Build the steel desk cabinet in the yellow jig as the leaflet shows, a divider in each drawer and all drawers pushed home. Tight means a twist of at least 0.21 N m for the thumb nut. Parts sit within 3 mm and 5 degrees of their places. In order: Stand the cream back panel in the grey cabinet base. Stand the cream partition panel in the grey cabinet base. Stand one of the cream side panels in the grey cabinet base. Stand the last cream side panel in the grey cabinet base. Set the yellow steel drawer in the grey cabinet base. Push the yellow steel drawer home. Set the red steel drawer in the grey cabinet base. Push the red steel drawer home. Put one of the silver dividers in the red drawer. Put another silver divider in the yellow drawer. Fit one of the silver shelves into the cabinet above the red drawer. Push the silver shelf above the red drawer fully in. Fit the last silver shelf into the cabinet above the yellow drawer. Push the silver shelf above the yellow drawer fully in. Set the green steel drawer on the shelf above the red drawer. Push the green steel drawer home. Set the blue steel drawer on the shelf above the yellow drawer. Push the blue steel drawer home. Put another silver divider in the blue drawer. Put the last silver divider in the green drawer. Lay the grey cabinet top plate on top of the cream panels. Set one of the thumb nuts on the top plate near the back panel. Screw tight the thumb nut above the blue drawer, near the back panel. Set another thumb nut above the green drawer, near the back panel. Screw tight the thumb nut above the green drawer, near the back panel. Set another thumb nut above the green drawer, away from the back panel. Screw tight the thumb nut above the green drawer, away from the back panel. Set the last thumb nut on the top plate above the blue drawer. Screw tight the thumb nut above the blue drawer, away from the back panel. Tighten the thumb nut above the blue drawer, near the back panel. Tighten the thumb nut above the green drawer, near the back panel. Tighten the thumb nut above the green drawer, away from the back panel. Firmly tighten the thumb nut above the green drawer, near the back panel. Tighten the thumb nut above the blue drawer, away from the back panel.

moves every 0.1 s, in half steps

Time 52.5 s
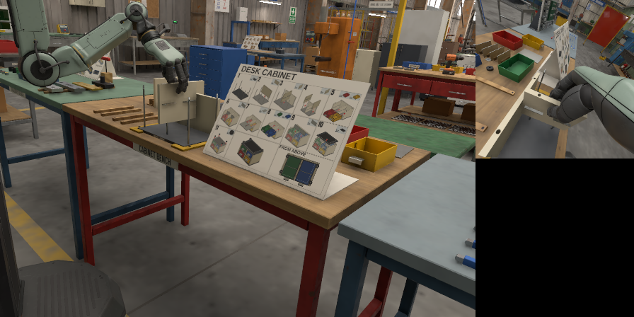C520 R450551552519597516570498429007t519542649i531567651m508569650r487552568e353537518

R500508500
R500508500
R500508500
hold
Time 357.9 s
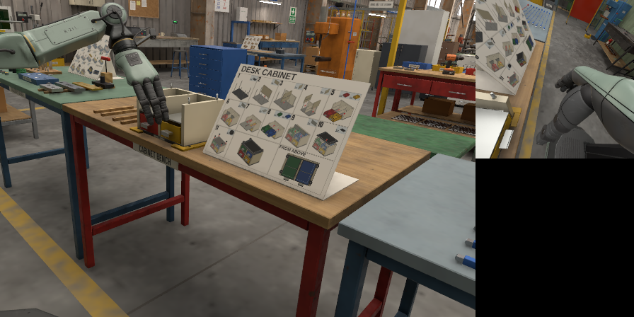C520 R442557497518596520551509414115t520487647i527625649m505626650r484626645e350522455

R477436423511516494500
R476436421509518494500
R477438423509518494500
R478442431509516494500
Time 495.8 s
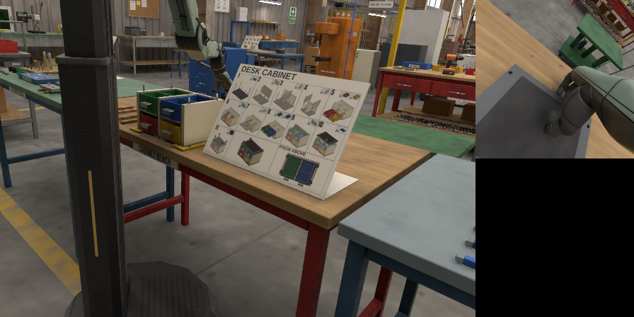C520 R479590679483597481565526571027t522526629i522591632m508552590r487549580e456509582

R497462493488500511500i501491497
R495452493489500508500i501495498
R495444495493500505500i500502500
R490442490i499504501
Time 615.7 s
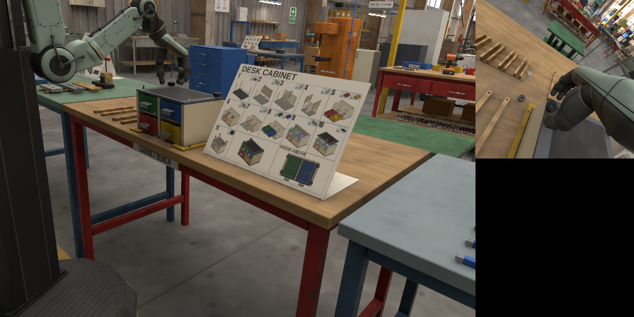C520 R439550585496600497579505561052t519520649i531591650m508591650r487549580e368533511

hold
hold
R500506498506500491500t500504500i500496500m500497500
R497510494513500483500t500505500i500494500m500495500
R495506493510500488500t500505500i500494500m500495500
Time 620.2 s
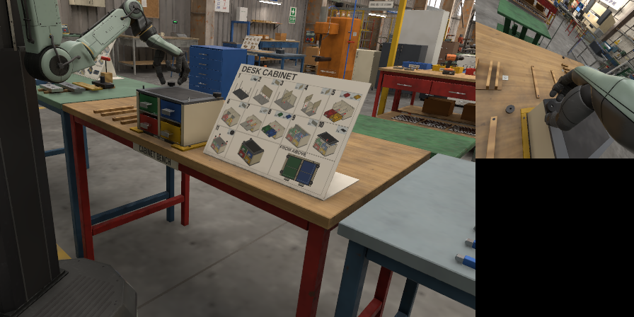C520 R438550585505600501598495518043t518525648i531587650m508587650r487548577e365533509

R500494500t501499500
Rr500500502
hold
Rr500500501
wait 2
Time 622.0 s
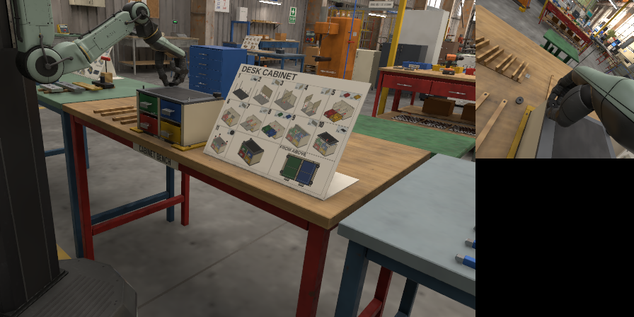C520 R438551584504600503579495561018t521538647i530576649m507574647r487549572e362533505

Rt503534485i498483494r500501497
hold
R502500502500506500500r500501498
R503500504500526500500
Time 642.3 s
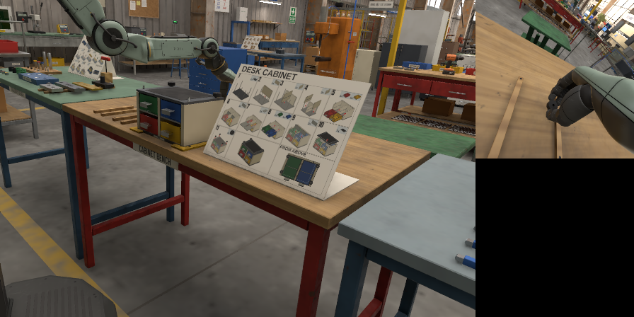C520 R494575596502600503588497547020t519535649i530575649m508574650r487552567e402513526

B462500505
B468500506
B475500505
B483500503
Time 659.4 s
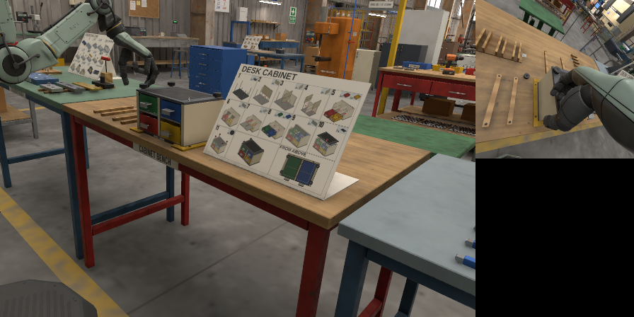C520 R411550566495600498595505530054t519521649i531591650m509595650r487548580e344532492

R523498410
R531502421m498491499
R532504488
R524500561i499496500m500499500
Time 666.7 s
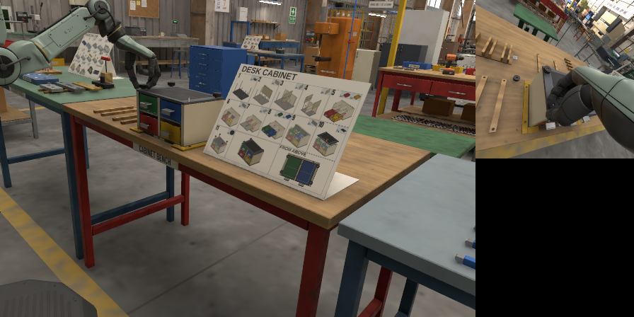C520 R418551563504600501595496530020t519535649i531574650m508574649r487548576e341533487

Rt505542481i496479492m499481491r500500497
Rr500500497
Rt505542481m500482492r500501497
hold
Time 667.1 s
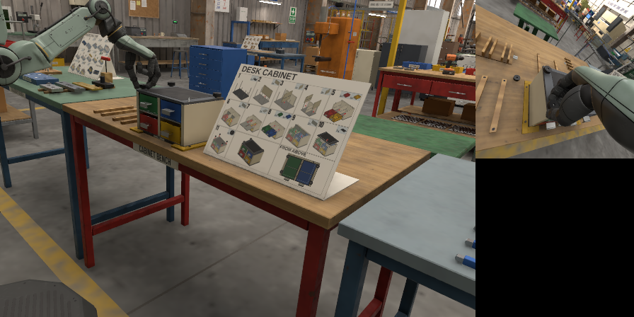C520 R418551563504600501595496530019t519536649i530574650m506573649r487548573e341533487

R502498500502504498500r500501497
R500500500502524498500
R500500500500546498500r500501497
R500498500500548498500
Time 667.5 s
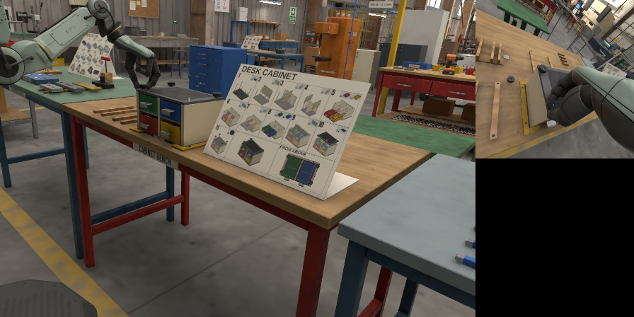C520 R418551563504600501599495512019t515536649i531573650m508574649r487550569e342533490

R500498500500542498500
R500498498500534500500t513541482m498480491r500501499
R499498496500526500500
Rt515541482i497482493
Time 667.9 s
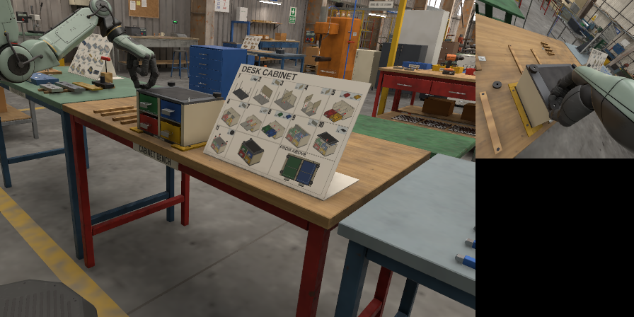C520 R418551563505600500599495485016t512538648i530572649m507575650r487551567e345532496

R501498496
Rt517540482
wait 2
Rt509522494i498491497m500489496
Rt499500500i500499500m500499500
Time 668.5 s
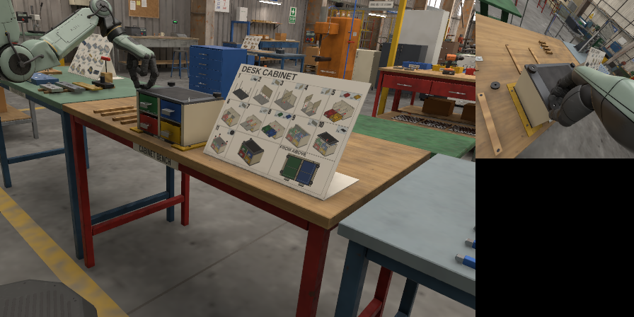C520 R418551563505600499599494484017t513538648i531572649m507574650r487551567e345532496

Ri500501500m500501500
Rt500500499
R500498498i500501500m500501500
Rt501500500i500501500m500501500
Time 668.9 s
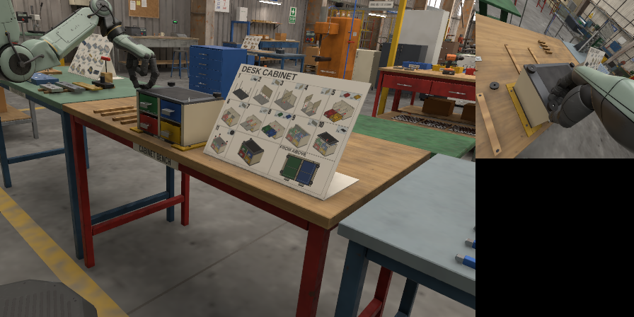C520 R418551563505600499599495484021t512535648i531574650m507576650r487551567e345532496

Rt501496500i499505500m500505500r500500501
R500498500t505492501i499510500m500508500r500498506
R500494500t506491501i499512500m500510500r500497508
R500494500t505493500i500509500m501508500r500497508
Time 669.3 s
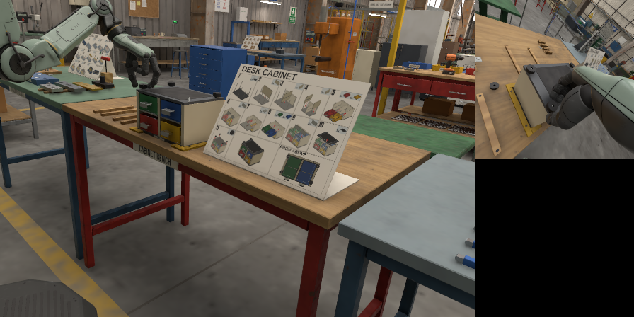C520 R418550563505600499599495484040t517526649i530585650m507586650r487549574e345532496

R500494500t503497500i500504500r500499506
R500494500m500501500r500500504
R500496500
hold
Rr500500501
hold
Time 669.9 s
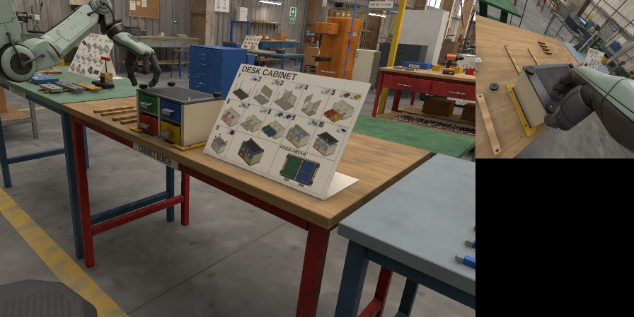C520 R418549563505600499599495484044t519524649i530588650m508588650r487548579e346532497

R500500500500502500500
hold
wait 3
R500498498
hold
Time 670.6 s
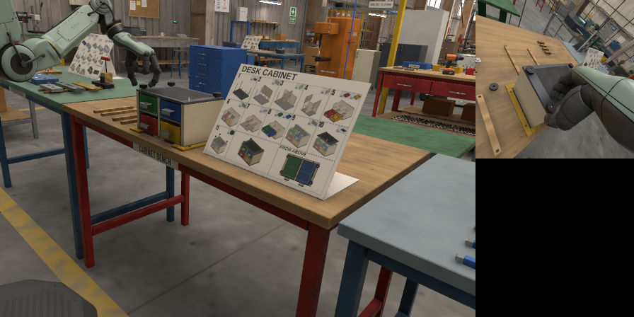C520 R418549563505600499598495483044t519524649i530588650m508588650r487548580e346532497

hold
hold
R498474502
R500452510500496500500
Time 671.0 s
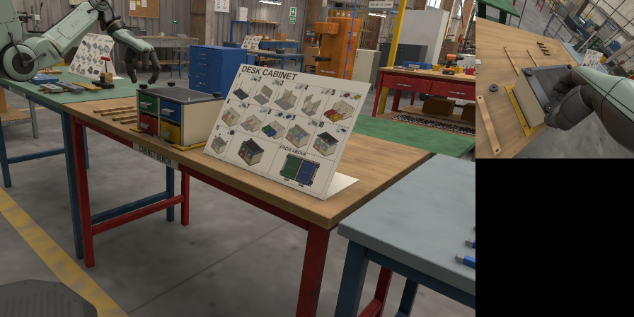C520 R418545563505600500598495484044t519524649i530588650m508588650r487548580e346532498

R503462544498488500500
R506486582498480500500
R514510601498474498500
R518528604500472498500
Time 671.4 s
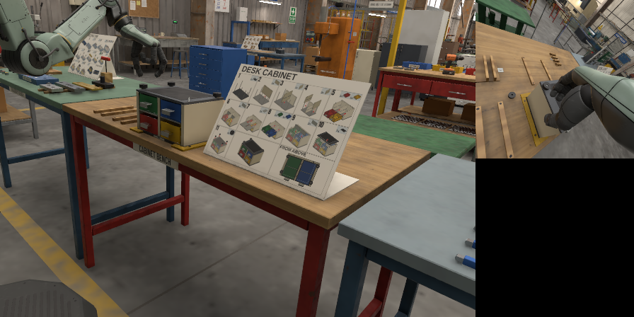C520 R420544581506600498600494500044t519524649i530588650m508588650r487548580e351529509

R527540599502470498500
R534550589502470500500
R541564575504472501500
R546576560504474501500
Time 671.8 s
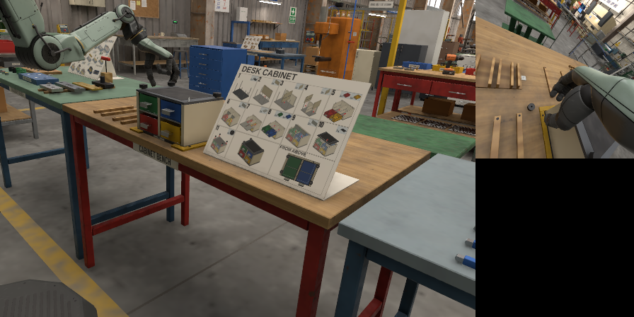C520 R427554598506600499598495519044t519524649i530588650m508588650r487548580e356526517

R541586541504480501500
R531590524504488501500
R518578509504494499500
R506558501
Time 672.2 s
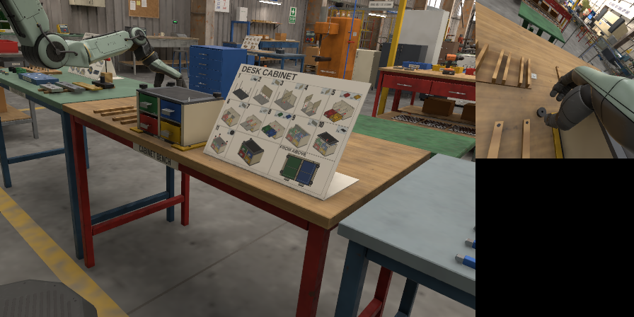C520 R434574605504600500595496530044t519524649i530588650m508588650r487548580e359524518

R502534498
hold
hold
hold
hold
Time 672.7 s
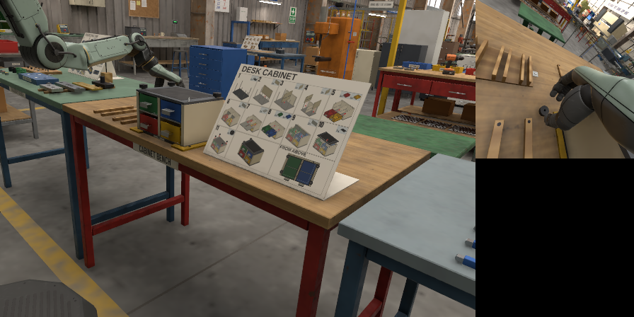C520 R434577605505600501595495529044t519524649i530588650m508588650r487548580e359525517

R500524500
R500548500500498500500
R500552500
R500542500
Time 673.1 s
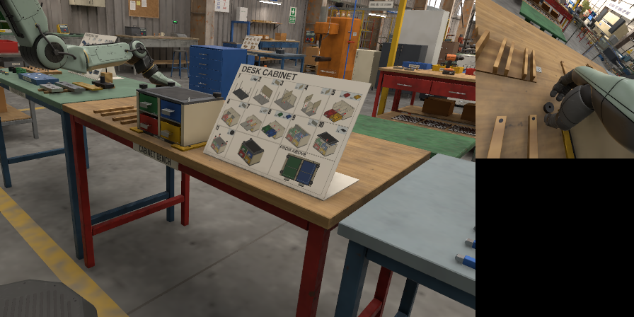C520 R434584605505600501595495530044t519524649i530588650m508588650r487548580e359525517

R500524500
hold
R500502498
Rt501502500i500498500m500498500
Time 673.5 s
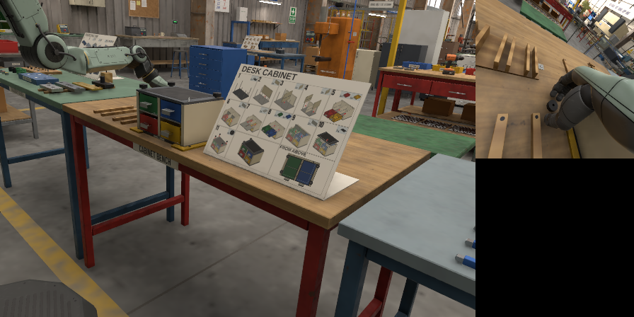C520 R434588605505600502595495530044t519525649i530588650m508588650r487548580e359525517

Rt500505500i500495500m500495500
Rm500495500
Rt500505500i500495500m501495500
R500502500t500504500i500495500m501495500
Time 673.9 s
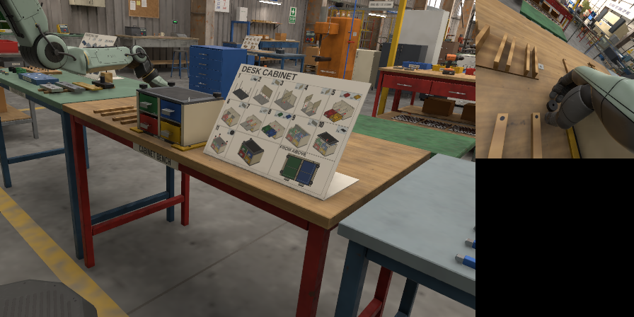C520 R434588605505600502595495530035t519529649i530582650m508582650r487548580e359525517

Rt500504500i500495500m500495500
Rt500505500i500495500m500495500
Rt500505500i500495500m500495500
Rt500505500i500495500m500495500
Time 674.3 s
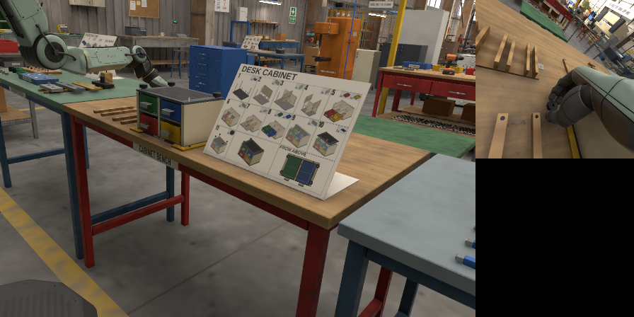C520 R434588605505600502595495530025t519532649i530576650m508576650r487548580e359525517

Rt500506500i500495500m500494500
Rt500504499i500499499m500498499
Rt501510498i499497499m500497498r500501498
Rt501515496i499495498m499495497r500500496
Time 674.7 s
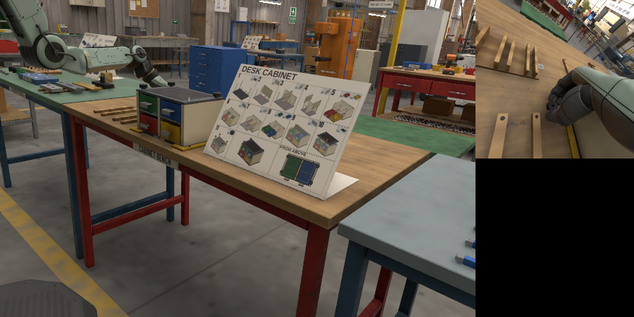C520 R434588605505600502595495530021t519534649i531574650m508574650r487548579e359525517

Rt501517495i499493498m499493497
Rt501517495i499491497m499492497r500500496
Rr500500497
Rt501515496r500500497
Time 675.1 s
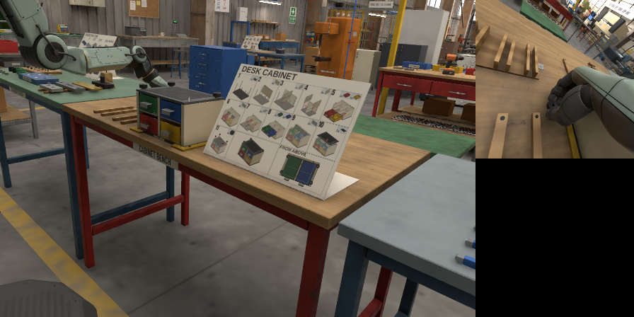C520 R434588605505600501595495530019t520536649i531573650m508573650r487548574e359525517

Rm500492497r500501497
hold
R500496500r500501497
R500472500
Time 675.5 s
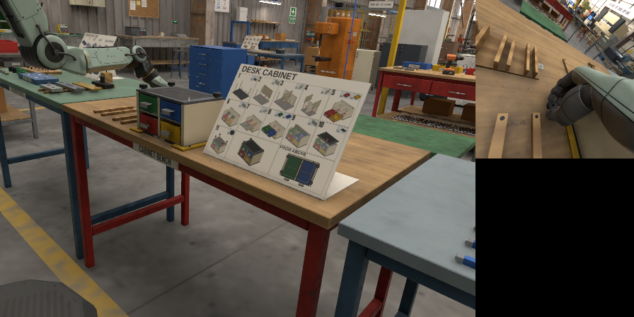C520 R434588605505600501595495530019t520536649i531573650m508573650r487550571e359525517

R505444503r500501497
R522418506496500501500
R540404504494500501500
R553402492492498502500r500501499
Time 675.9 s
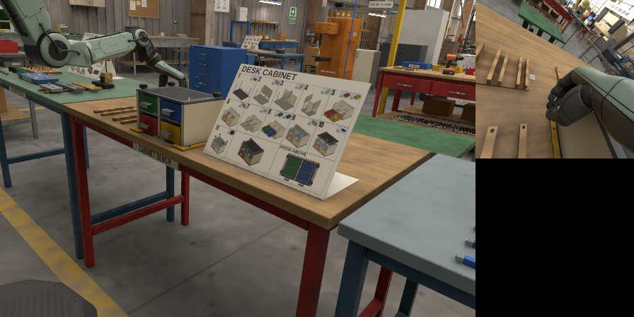C520 R439571605505600500595496530019t520536649i531573650m508573650r487551568e362523520

R562406472492496502500
R559414448
R554426424498498500500
R547438409
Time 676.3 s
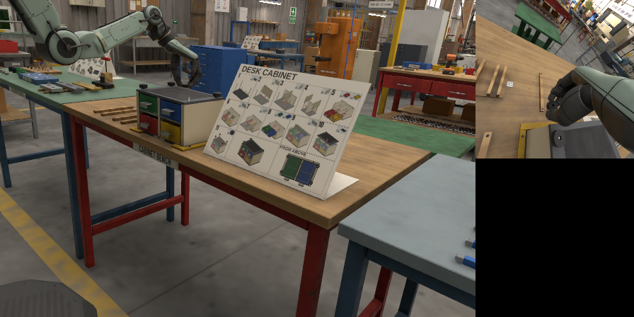C520 R451552594504600496594497533019t520536649i531573650m508573650r487551567e369521519

R542450400500498500500
R535460395500496502500
R529466390502496502500
R527472387
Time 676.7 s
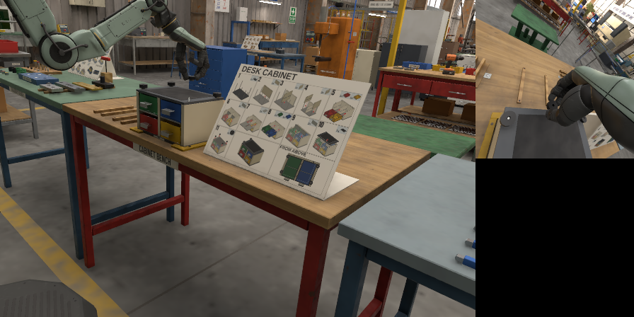C520 R459542571504600498594497535019t520536649i531573650m508573650r487551567e370524509

R522476384502498500500
R518482382504498501500
R514488383t500516496
R512492384502498500500
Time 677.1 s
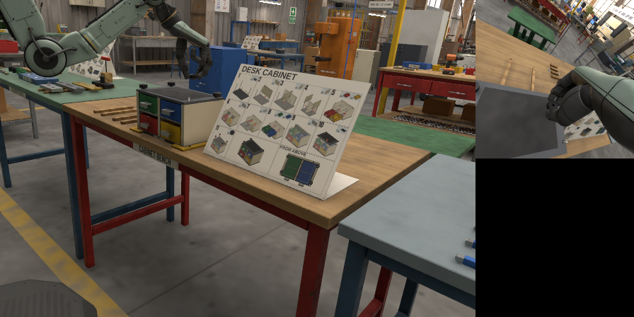C520 R463538545504600501593496536019t520535649i531573650m508573650r487551567e369527498

R510498382
R506510387500498500500
R505522401
R502536436
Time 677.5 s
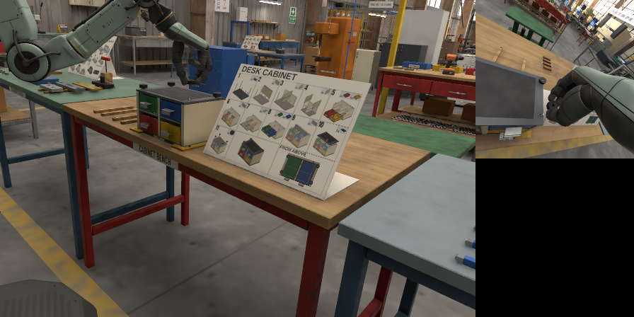C520 R465540520505600503592495538019t519535649i531573650m508573650r487551567e364529489

R501544473
R499532494
R500510500
hold
